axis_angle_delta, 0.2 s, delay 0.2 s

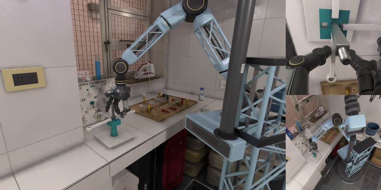R 379 533 138, 8 0 -100, 91 40 8, 4, tips 0 -15 175, 30 100 175, 0 13 177, -30 100 175. Base. Camera -502 727 503, 90 -34 -27, -35 -94 1

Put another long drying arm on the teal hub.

position: 0.0 -0.1 -0.7; rotation: 0.66 -0.72 0.21 0.1; gripper: 0.0; thumb: 0.0 1.9 -0.8; index: 0.0 0.0 0.0; middle: 0.0 -2.9 -1.5; ring: 0.0 0.0 0.0
base: 0.0 0.0 0.0
